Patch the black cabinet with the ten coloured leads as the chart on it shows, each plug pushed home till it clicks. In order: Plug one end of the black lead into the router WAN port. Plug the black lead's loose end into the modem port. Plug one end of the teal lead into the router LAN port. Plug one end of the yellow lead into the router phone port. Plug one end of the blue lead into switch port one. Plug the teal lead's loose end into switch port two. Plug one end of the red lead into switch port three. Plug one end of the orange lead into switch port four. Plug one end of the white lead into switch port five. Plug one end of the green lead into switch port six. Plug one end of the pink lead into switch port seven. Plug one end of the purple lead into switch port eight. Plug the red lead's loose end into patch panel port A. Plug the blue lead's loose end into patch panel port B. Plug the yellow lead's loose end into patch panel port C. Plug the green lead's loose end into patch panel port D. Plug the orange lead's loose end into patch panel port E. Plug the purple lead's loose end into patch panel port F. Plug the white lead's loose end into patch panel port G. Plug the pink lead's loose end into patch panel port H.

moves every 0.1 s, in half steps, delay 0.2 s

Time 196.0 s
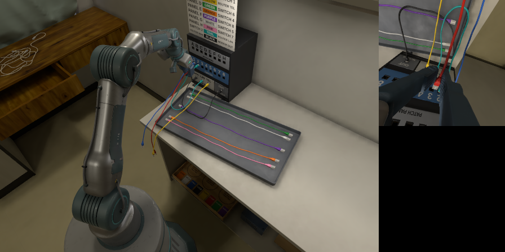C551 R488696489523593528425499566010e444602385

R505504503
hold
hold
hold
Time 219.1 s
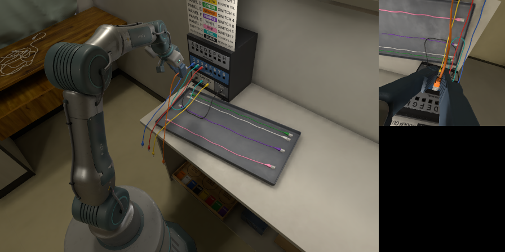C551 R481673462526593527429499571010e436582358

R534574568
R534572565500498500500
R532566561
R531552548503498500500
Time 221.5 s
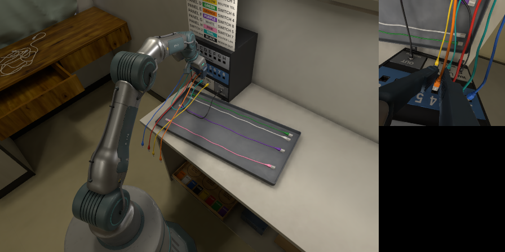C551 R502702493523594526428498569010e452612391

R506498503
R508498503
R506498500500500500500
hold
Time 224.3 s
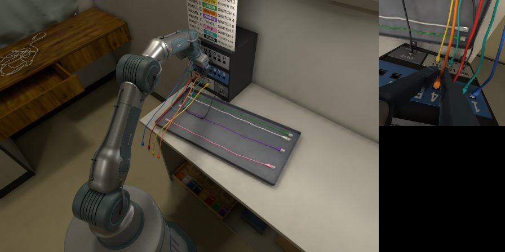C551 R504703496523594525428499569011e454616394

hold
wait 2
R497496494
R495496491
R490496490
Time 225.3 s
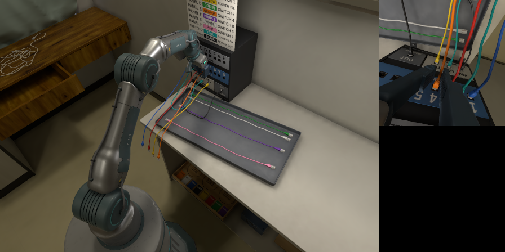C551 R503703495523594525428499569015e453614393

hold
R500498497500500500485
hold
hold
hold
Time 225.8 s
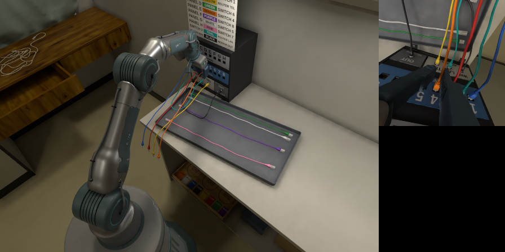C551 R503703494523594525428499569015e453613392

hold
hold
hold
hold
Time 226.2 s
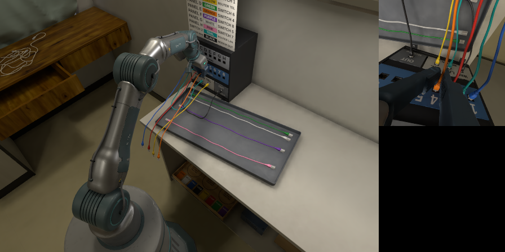C551 R503703494523594525427499569005e453614392

R507494504
R515494510
R519494515
R522494517504500499500
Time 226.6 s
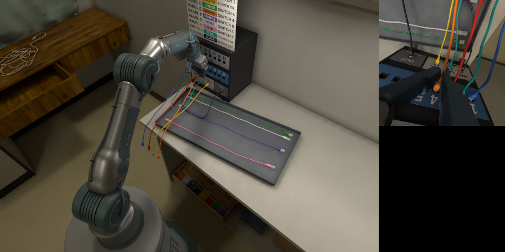C551 R503703494522594525428499569005e453614393

hold
hold
hold
R508494506
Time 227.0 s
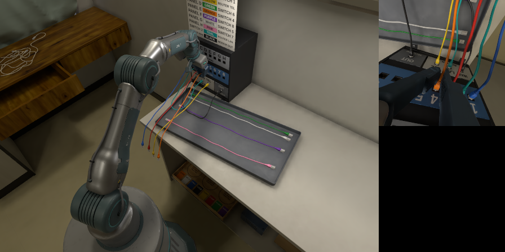C551 R503703494522594525428499569005e454616394

R500494497
R499496493
hold
R500494494
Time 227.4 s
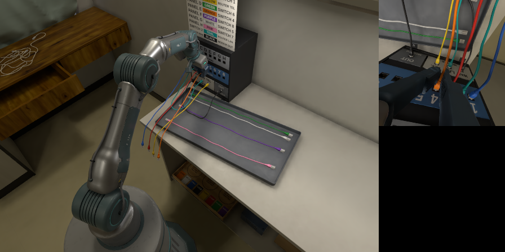C551 R503703494523594526427499569005e453614393

hold
R500494494500502500510
hold
hold
hold
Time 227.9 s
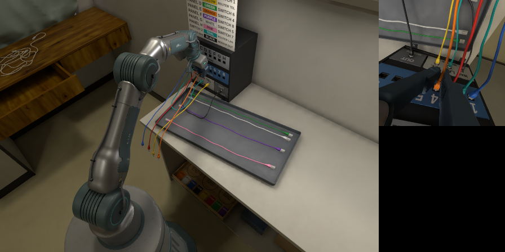C551 R503703494523594525428499569005e453613392

hold
R497486494
R493472493
R486448486
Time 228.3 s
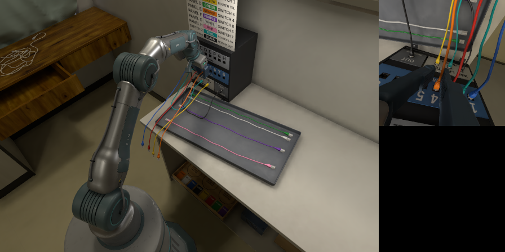C551 R503702494523594525428499569016e453613392

R482434473
R483438436496502501500
R488454398489506503500
R499468376484512504500
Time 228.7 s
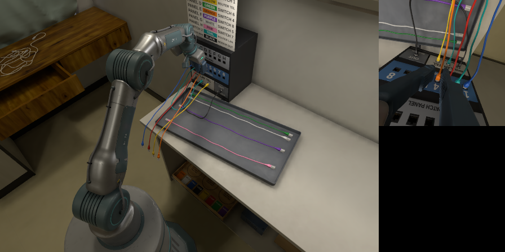C551 R500692490523594525428499569016e451607388

R513478374484516504500
R545488388486524500500
R574496405489530498500
R597508422490536494500
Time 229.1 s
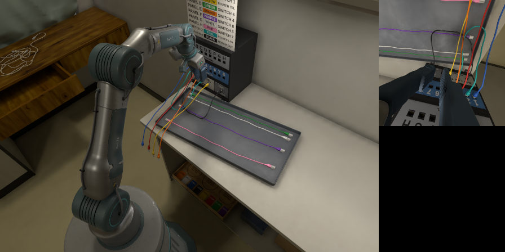C551 R501686465523596515435504576016e448594374

R611516433492538491500
R613522438493538488500
R614522438494538487500
R612526439494540486500
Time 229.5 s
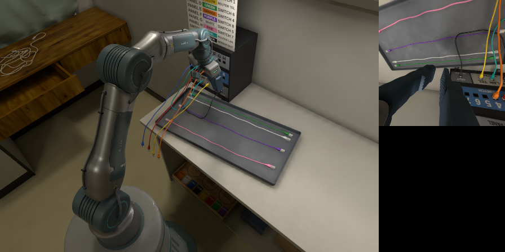C551 R522688450529596502456512589016e454594371

R611530440494540482500
R610534442496540480500
R610536442498540477500
R611538441497540475500
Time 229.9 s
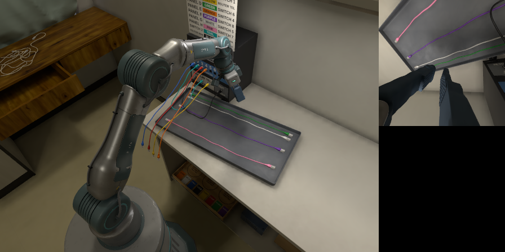C551 R545694437537592488485518597016e464600373

R609540442497540471500
R605542445500540466500
R599542447501540464500
R587542451502536462500
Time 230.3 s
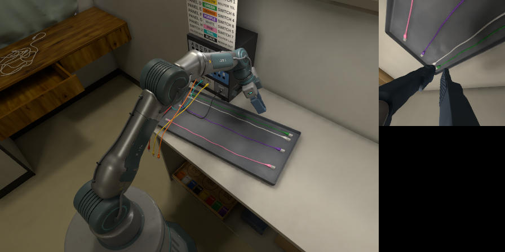C551 R568703425547584474518520596016e476611376

R577542457502532459500
R564544462504528460500
R553546464505524460500
R544548467507520462500
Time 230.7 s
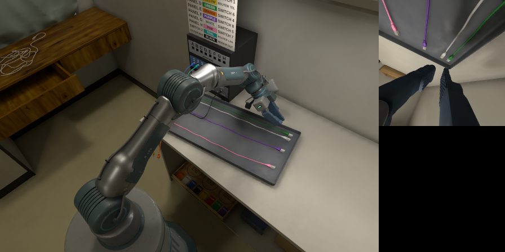C551 R586712415560570461546510588016e485623379

R537544472507514464500
R522528482503508476500
R506510492
R500498497500500497500
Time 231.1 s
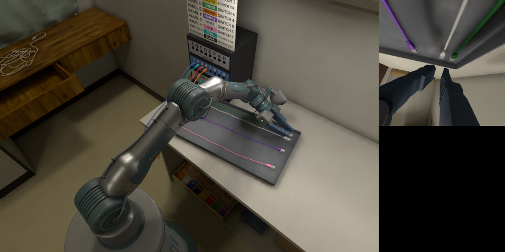C551 R595722408570556455558493581016e490634381

R499498499501500499500
R499498499
hold
hold
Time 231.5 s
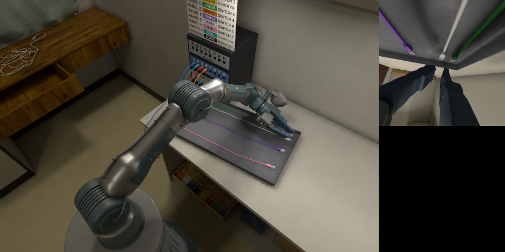C551 R596723408571554455558491581016e491636382

hold
hold
R497498500
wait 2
R497496500
hold
R499498499
R500512494503500497500
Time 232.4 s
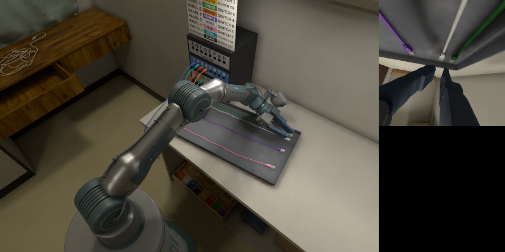C551 R595723408571554455558491581016e490636382

R500526494504500496500
R500528494
R500520497501500499500
R499512499
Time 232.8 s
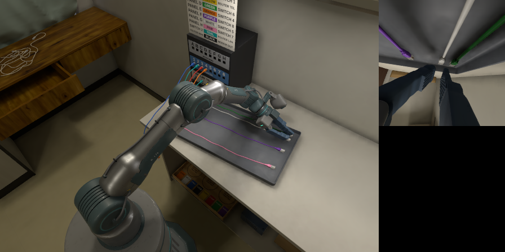C551 R596727408572554456558489580016e491637382

R497510500503500500500
R497506497507498496500
R496502496511498491500
R497498497508500494500
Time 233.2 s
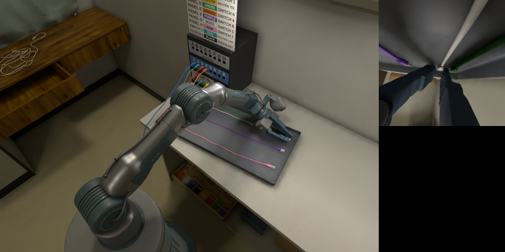C551 R596730408572554457558487580016e492639382

hold
R498500499
R498500499500500500493
hold
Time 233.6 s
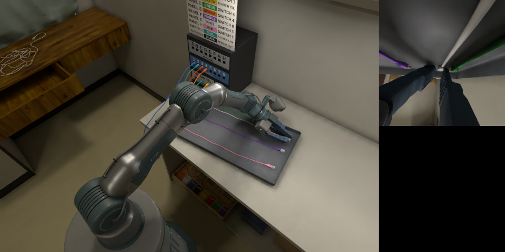C551 R596730407574553459557481580016e491638382

hold
hold
R498498499503500500497
hold
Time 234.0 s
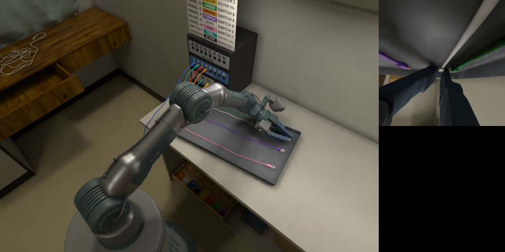C551 R596730407574553459557481580010e491638382

R498498499500500500500
R498490499
R498482499
R498472499
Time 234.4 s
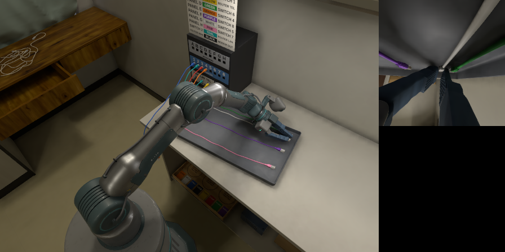C551 R596730407574553459557481580009e491637381

R498468499
R498476499
hold
hold
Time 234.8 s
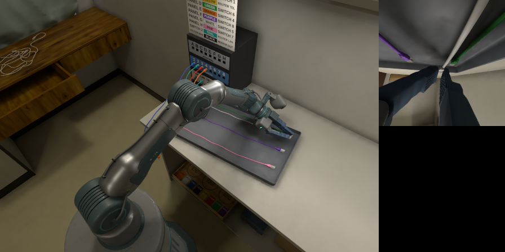C551 R596725407574553459557481580009e491634381

R498496499
R501494496
R515486481
R534480463
R546484450500502500500
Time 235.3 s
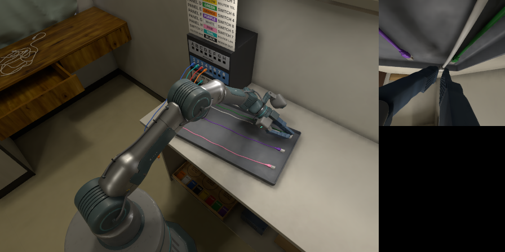C551 R596725407574553459557481580009e490634380

R547492445500504500500
R542500451
R536502459501502498500
R524508471
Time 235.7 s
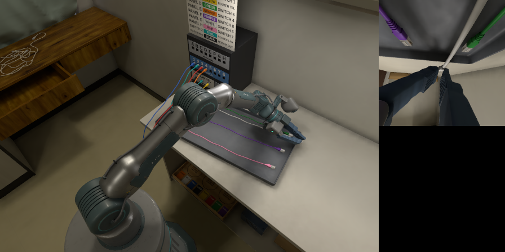C551 R606723397573554458559481579009e495634375

R513512482500500500509
R503508492
hold
hold
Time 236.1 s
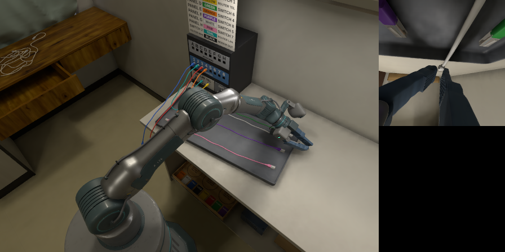C551 R611725391573554458559481578018e498636372

R497496500499502502500
R496502502501506513500
R492508504503508527500
R488512506506508535500
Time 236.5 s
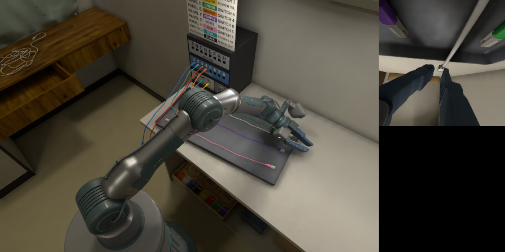C551 R611725391572555457560482578018e499636372

R488512508510506537500
R489510509513500536500
R489510506516496535500
R489508508520494534500
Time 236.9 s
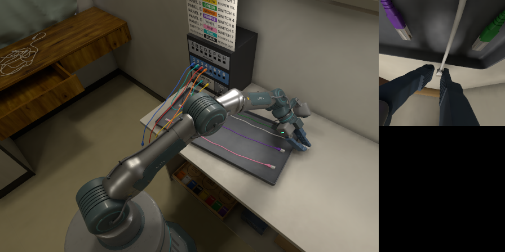C551 R609728393554573457567494574018e501641372

R488508508520492533500
R490510507521490529500
R491508508521490527500
R494502505514492517500
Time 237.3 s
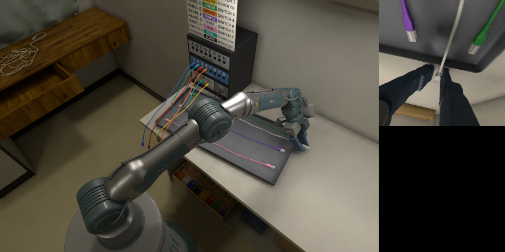C551 R607731395536589470564500577018e505644367

hold
hold
hold
hold
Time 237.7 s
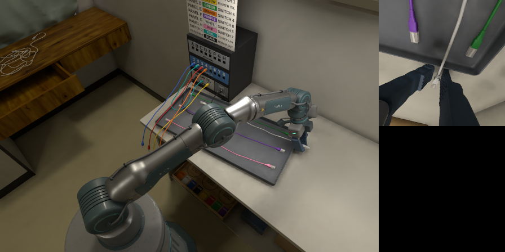C551 R606732396527594479560500580018e508646364

R493498498496506495500
R489498498493510490481
R490498500494506492500
hold
hold
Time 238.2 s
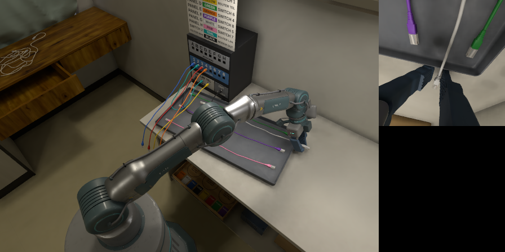C551 R606732396529592476563500577018e507645365

hold
hold
R496492498
R494472499
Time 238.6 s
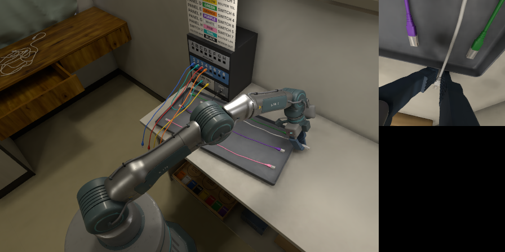C551 R606732396531592475564500577010e506645366

R494450499
R491430502
R487420503499498498500
R475408505499496498500
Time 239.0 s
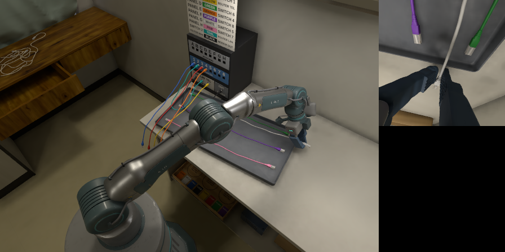C551 R605727396531592475564500577010e505642365

R463400505500494500500
R451396506498492501500
R445398505498492501500
R443402508498492501500
